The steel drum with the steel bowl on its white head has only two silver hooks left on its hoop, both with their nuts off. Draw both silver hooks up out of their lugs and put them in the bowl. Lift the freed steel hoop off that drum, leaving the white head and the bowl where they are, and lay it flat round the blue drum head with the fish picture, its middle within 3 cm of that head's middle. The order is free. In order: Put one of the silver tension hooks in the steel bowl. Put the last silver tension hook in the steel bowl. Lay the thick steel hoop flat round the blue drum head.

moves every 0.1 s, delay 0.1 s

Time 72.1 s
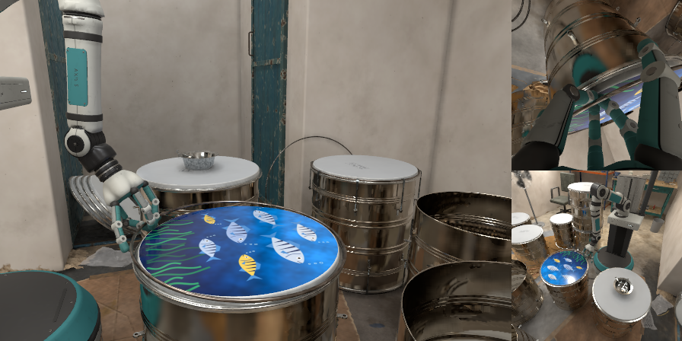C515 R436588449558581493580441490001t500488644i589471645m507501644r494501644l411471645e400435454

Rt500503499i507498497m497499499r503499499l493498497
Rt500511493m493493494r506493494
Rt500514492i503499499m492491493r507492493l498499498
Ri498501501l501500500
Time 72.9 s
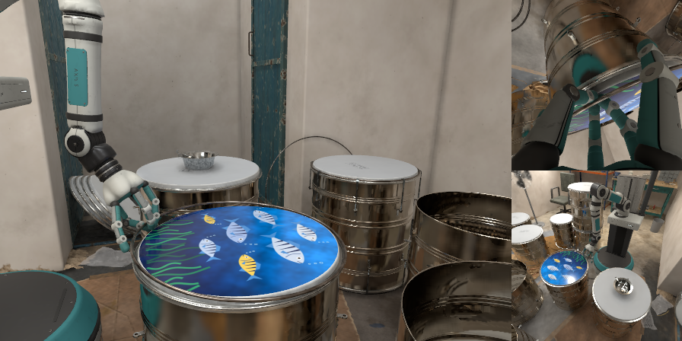C515 R436588449558581493580441490002t500488644i589471645m507502644r494502644l412471645e400435454

Rt500501500i509497495m498501500r502501500l491497495
Rt500510495m495495496r506495496
Rt500515491i503499498m492491493r508491493l497499498
Ri497501501l502501501
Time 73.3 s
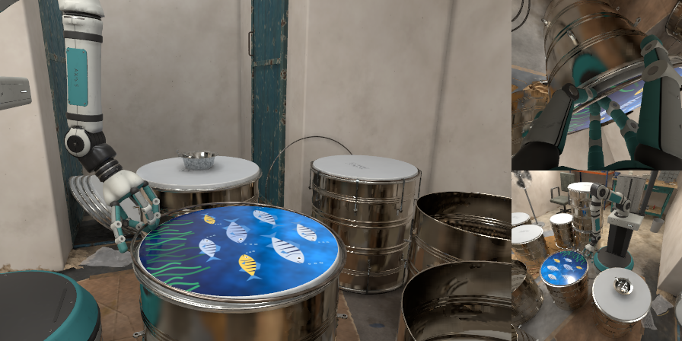C515 R436588449558581493580441490000t500490644i596469641m507501643r495501643l404469641e400435454

Rt500509494i495502503l504501503
Rt500502498i493502503m497499498r503499498l507502503
Rt500496502i493502503m501504502r499504502l507502503
Ri499500500l501501501
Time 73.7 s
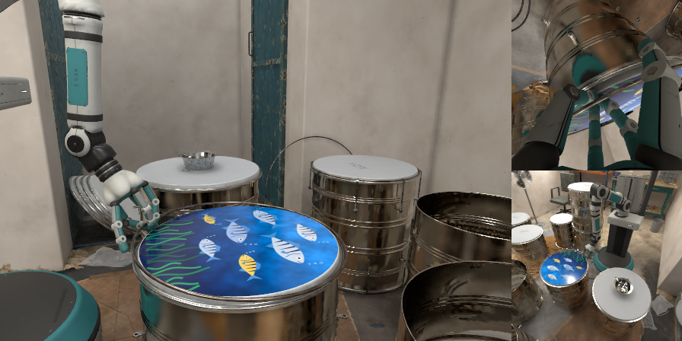C515 R436588449558581493580441490001t500488644i589471645m507501643r494502644l411471645e400435454

Rt500501499i507498497m499501500r502501500l493498497
Rt500509495m495495496r505495496
Rt500514492i504499498m492491493r508492493l497499498
Rt500512493i498501501l502501501
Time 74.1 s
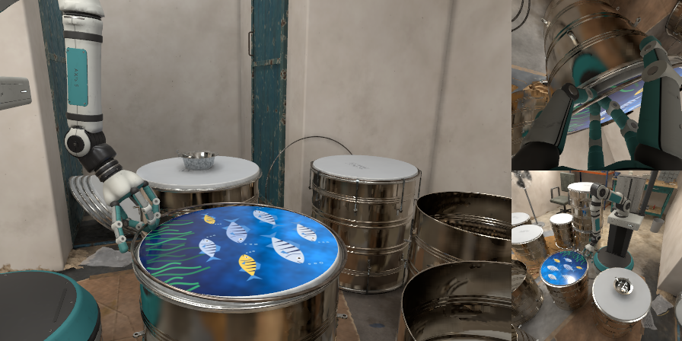C515 R436588449558581493580441490000t500489643i595469642m507501643r494501643l405469642e400435454

Rt500509494i496501502l504501502
Ri494502503m493495495l506502503
R501495500t500505496i497501501m496497497r505497497l503501501
R503489500t500494500i508497495m504508501r497508501l492497495
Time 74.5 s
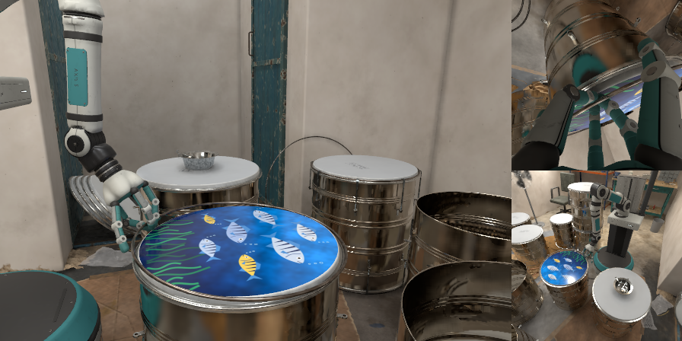C515 R436587450558581493580441490000t500490643i590471645m507500643r495501643l410471645e400435454

R503490500t500481503i514496492m513521503r488521503l484495490
R500496500t500478504i519494488m515524504r485525504l482494488
R497502500t500480503i515495489m511521503l485495489
R497504501t500488500i510497492r493511501l490497492
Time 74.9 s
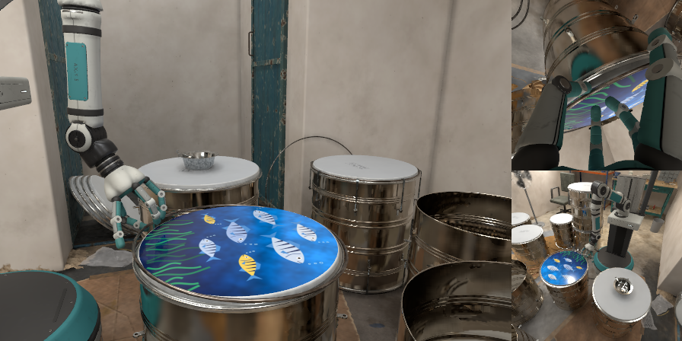C515 R436586450558581493580441490044t500468647i607465634m519521646r482522646l393465634e399433454

R498505501t500496500m501506500l495498496
R498505500t500502500m499502500r500502500l497499498
R498505500t500504500
R499505500
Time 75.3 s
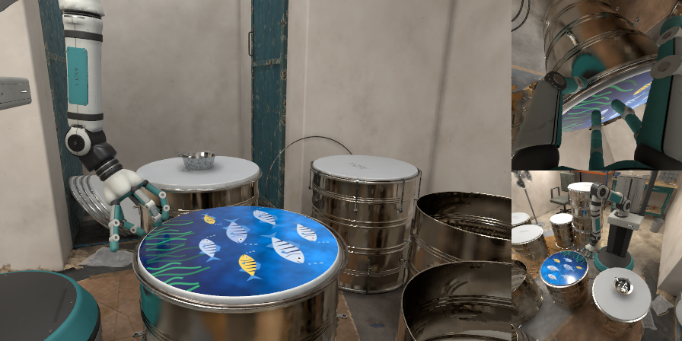C515 R436588450558581493580441490052t500465647i612464630m520527646r480527647l387463629e400436454

R499505500
R500505500
R497504501
R491501502
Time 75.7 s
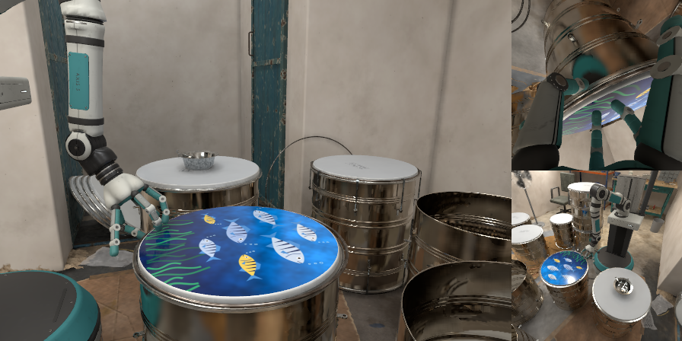C515 R436591450558581493580441490051t500466647i612464630m519527646r480527647l387463629e401438454

R486498503
R484494504
R484489504
R484484503500500502500
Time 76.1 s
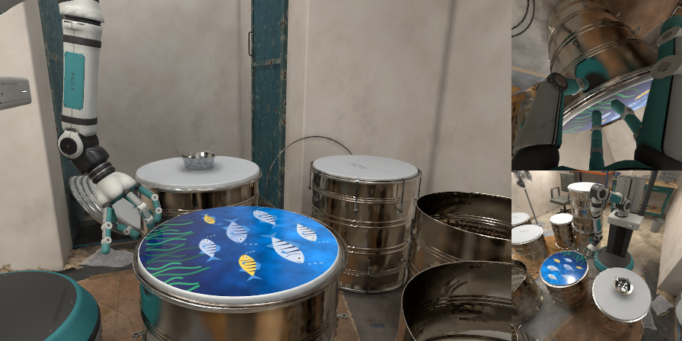C515 R429588452558581493580441490051t500466647i612464630m519527646r480527647l387463629e400436456

R487478502501500504500
R491472501501499505500
R493469501501499507500
R493468501501500508500
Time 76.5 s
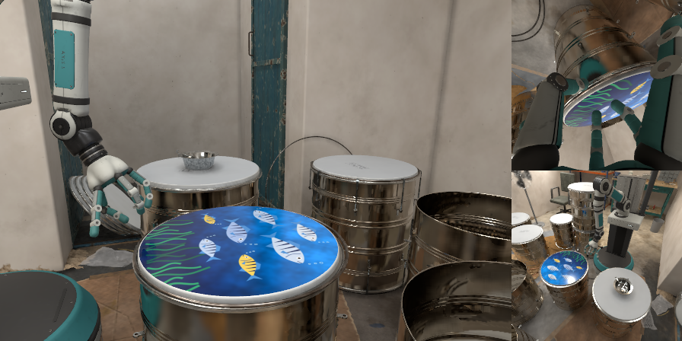C515 R424577453552585494585448490051t500466647i612464630m519527646r480527647l387463629e392422456

R493466500501500508500
R494465500501500508500
R494463500501499509500
R493461500501499510500
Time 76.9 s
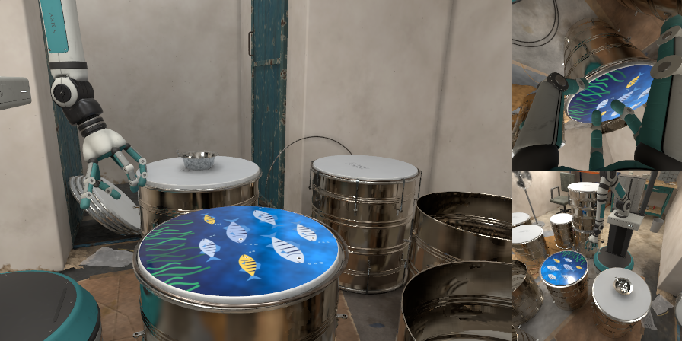C515 R421562453541591496591459490051t500466647i612464630m519527646r480527647l387463629e376405458

R494469500501500508500
R497486500
hold
hold
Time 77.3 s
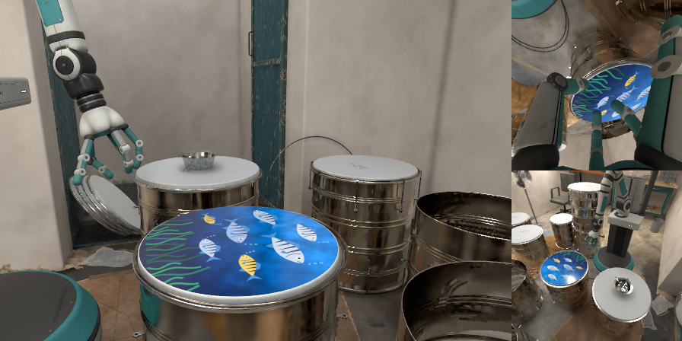C515 R419554453534594496593466490051t500466647i612464630m519527646r480527647l387463629e367398459

hold
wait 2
R501500500
hold
hold
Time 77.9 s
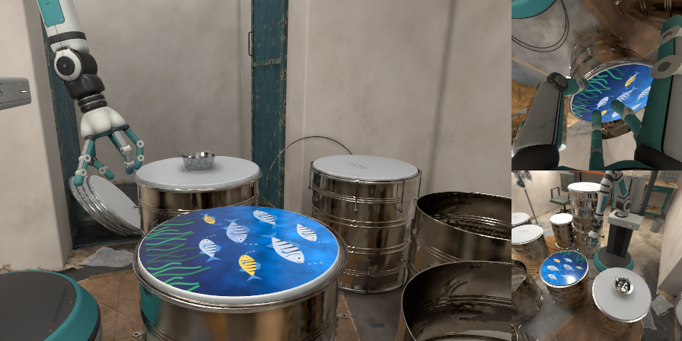C515 R420554453534594496593466490051t500466647i612464630m519527646r480527647l387463629e367398459

hold
hold
hold
hold
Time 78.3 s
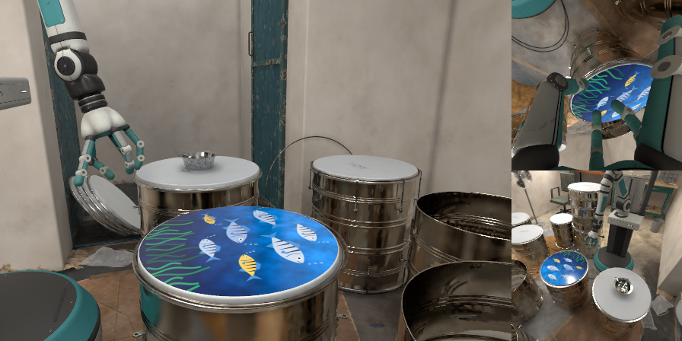C515 R420554453534594496593466490051t500466647i612464630m519527646r480527647l387463629e367398459

hold
hold
hold
hold
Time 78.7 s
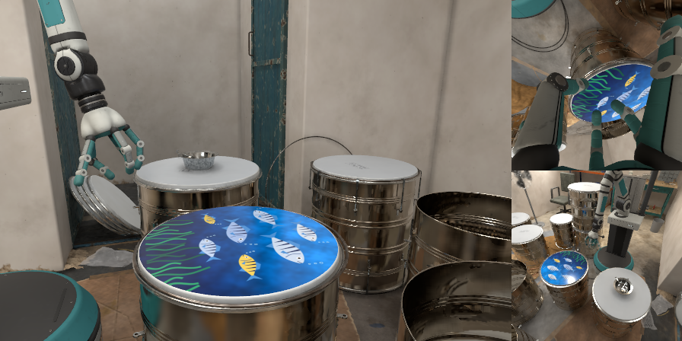C515 R420554453534594496593466490051t500466647i612464630m519527646r480527647l387463629e367398459

done
